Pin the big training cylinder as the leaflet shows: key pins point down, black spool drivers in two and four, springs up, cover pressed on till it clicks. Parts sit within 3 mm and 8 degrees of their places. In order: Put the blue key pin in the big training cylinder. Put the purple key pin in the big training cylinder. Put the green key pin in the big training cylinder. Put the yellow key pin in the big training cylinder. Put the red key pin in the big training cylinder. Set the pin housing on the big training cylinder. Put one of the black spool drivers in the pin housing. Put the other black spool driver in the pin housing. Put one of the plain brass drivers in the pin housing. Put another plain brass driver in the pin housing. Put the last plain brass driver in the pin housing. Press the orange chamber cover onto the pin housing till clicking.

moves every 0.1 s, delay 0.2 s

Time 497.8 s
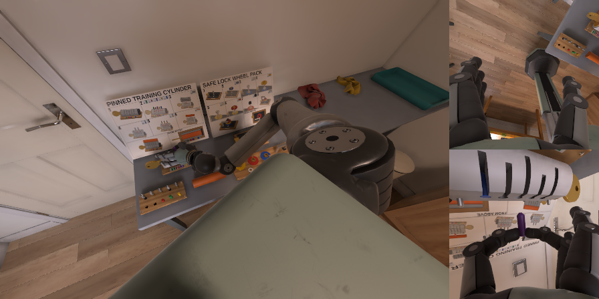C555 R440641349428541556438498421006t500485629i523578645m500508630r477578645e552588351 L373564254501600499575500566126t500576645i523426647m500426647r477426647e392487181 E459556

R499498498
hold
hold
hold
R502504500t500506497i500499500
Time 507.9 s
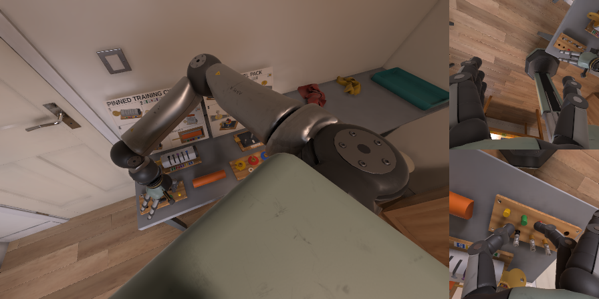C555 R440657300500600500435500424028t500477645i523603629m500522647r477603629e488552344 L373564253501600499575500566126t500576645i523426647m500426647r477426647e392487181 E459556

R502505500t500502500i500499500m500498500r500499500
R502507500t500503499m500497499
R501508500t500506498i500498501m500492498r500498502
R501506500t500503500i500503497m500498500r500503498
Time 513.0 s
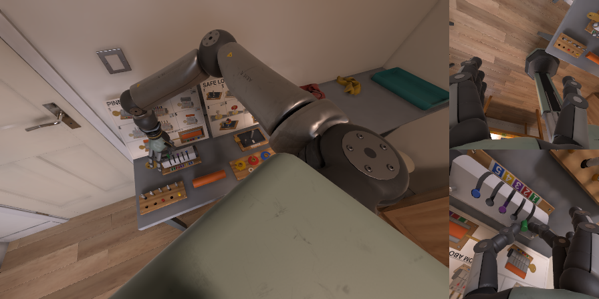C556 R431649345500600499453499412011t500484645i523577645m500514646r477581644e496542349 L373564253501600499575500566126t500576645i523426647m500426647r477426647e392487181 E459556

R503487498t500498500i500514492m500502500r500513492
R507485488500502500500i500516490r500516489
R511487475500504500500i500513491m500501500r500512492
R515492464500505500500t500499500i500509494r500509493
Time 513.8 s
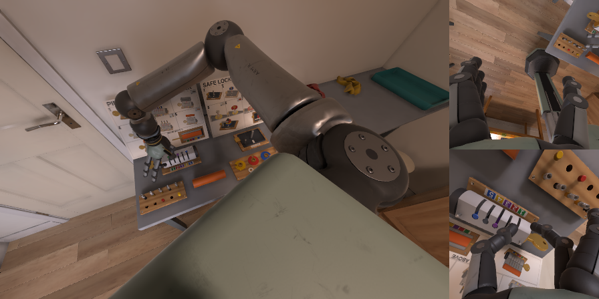C556 R438642327500600499445499416020t500480645i523599632m500518646r477601631e500538351 L373564253501600499575500566126t500576645i523426647m500426647r477426647e392487181 E459556

R519508456500508499500
R515520465500506500500i500501499e487514494
R512531474500504500500
R507530485
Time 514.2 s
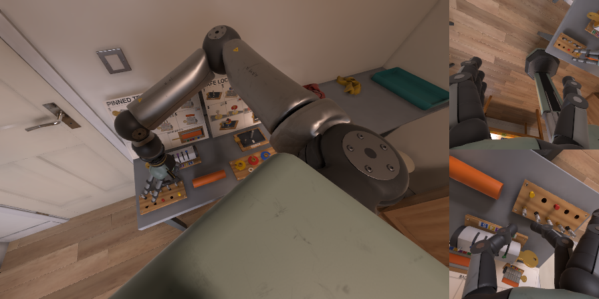C555 R446645308500600500436500423020t500480645i523602630m500518646r477602629e496543349 L373564253501600499575500566126t500576645i523426647m500426647r477426647e392487181 E459556

R504523495
R502512500
hold
hold
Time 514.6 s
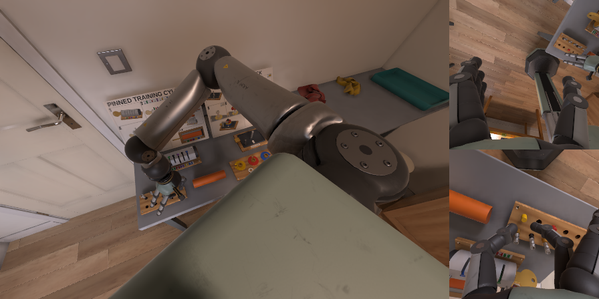C555 R448658303501600500434500425020t500480645i523602629m500518646r477602629e494551348 L373565253501600499575500566126t500576645i523426647m500426647r477426647e392488181 E459556

hold
R501505499
R501510499
R502511500
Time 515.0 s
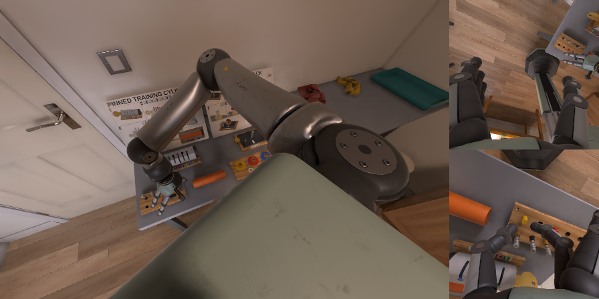C555 R448658303500600500434500425020t500480645i523602629m500518646r477602629e494551348 L373565253501600499575500566126t500576645i523426647m500426647r477426647e392488181 E459556

R502510500t500501500m500499500
R501506500t500504500m500495500
R501502499
Rt500504500m500495500
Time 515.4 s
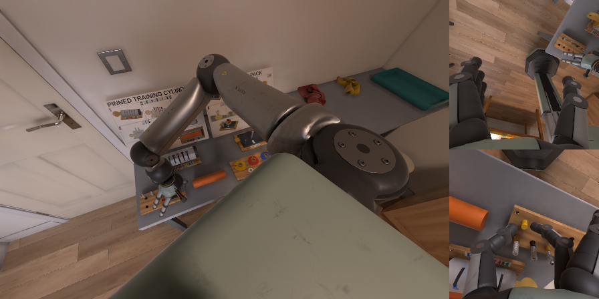C555 R448663303501600500434500425019t500480645i523602629m500517646r477602629e493554347 L373565253501600499575500566126t500576645i523426647m500426647r477426647e392488181 E459556

Rt500504500m500495500
Rt500504500
Rt500499500m500499500
Rt500503499i500499501m500494497r500499501
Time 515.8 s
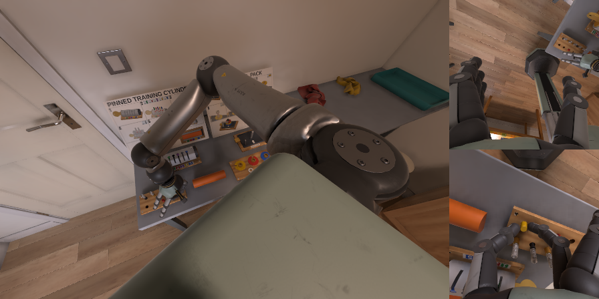C555 R448663303500600500434500425010t500485645i523602629m500512647r477602629e493555347 L373565253501600499575500566126t500576645i523426647m500426647r477426647e392488181 E459556

R501498500t500507497i500495505m500488494r500494505
R501491500t500511496i500494505m500484493
R501481500t500510496i500493505m500486494r500494505
R502469501t500510496i500493505m500486494r500494505
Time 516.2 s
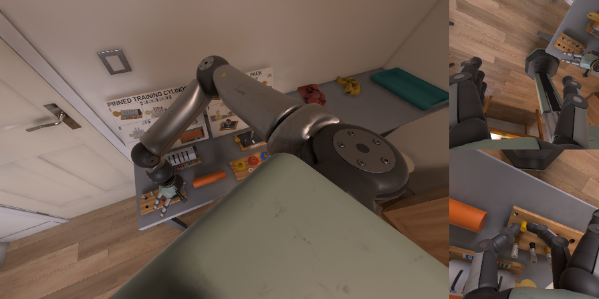C555 R448663303500600500434500425007t500485645i523600631m500510646r477599632e493554347 L373565253501600499575500566126t500576645i523426647m500426647r477426647e392488181 E459556

R501461504i500496503r500493505e506474503
R501464518500498500500i500499501r500493505e512471506
R501473534500496500500r500494504e521478510
R499485546500494500500r500494504e523486511
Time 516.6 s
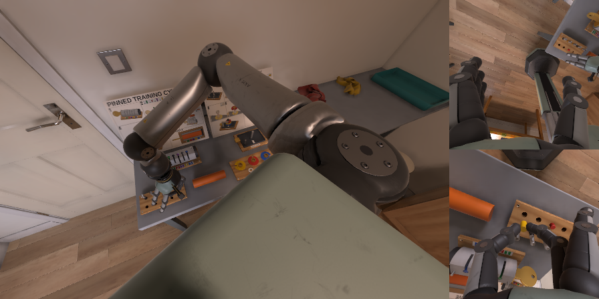C555 R448648304500600500435500424006t500486644i523588640m500510646r477592638e497542350 L373564253501600499575500566126t500576645i523426647m500426647r477426647e392487181 E459556

R500496551500493500500
R499498553500492501500
R500500553500492500500
R499499551500493500500
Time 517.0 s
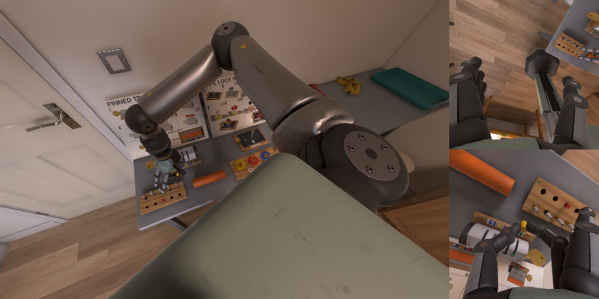C556 R447643325500600500442500418006t500486644i523590640m500510646r477585642e508539354 L373564254501600499575500566126t500576645i523426647m500426647r477426647e392487181 E459556

R499500549500493501500i500499501
R500504538500495501500
R501506524500497500500e500500500
R501505510501498500500
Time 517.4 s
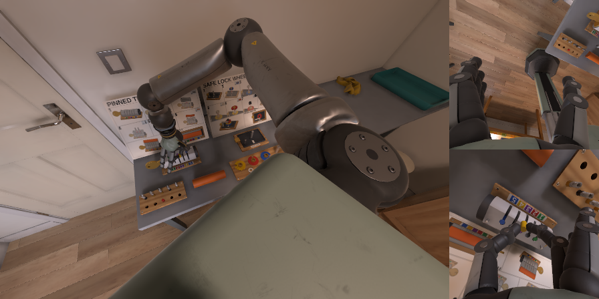C556 R446644347499600499451499413006t500486644i523589640m500510646r477585643e513539356 L373564253501600499575500566126t500576645i523426647m500426647r477426647e392487181 E459556

hold
hold
hold
R501499500
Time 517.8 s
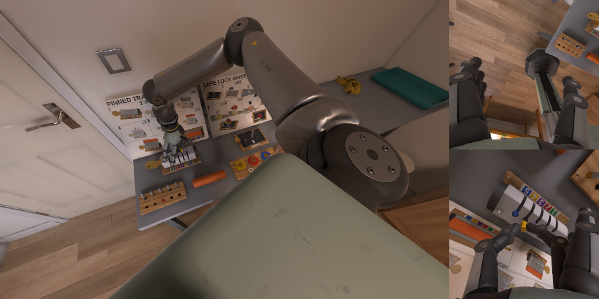C556 R446645351499600500453499411006t500486644i523588640m500510646r477585643e512538356 L373564253501600499575500566126t500576645i523426647m500426647r477426647e392487181 E459556

hold
R501501499499500499500
R501505498499500498500
R500508499499500498500
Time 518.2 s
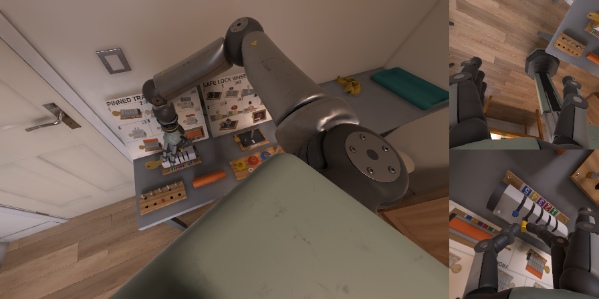C556 R446645351500600499453499412006t500486644i523588640m500510646r477585643e512538356 L373564253501600499575500566126t500576645i523426647m500426647r477426647e392487181 E459556

R501509499
R501507499
hold
hold
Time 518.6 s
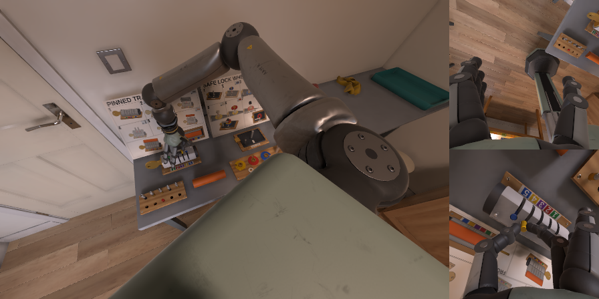C556 R446649351502600498453499412006t500486644i523588640m500510646r477585643e510541355 L373564253501600499575500566126t500576645i523426647m500426647r477426647e392487181 E459556

hold
Rt500505498m500493497
R501498500t500501500m500499500
Rt500499500m500501500
